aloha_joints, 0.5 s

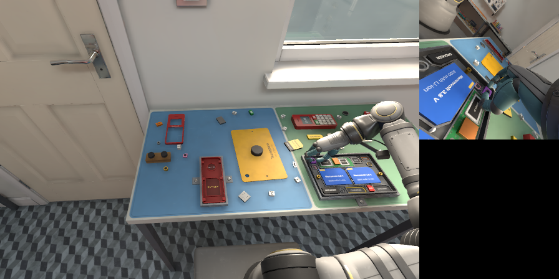R joints 91 80 97 84 -31 101 -89, 373 -181 813, 0 21 -98, -2 98 21, 7, tips 15 25 91, 15 51 92, 5 38 54. Torso joints 356. Base. Head -3 48. Camera 18 153 1326, 67 -4 -74, -5 -100 0
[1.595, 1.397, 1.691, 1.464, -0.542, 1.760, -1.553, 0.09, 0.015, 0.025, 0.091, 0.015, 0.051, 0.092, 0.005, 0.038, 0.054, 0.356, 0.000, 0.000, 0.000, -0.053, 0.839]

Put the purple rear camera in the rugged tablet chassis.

[1.594, 1.391, 1.696, 1.460, -0.535, 1.765, -1.548, 0.11, 0.015, 0.023, 0.091, 0.015, 0.052, 0.092, 0.005, 0.038, 0.054, 0.356, 0.000, 0.000, 0.000, -0.056, 0.839]
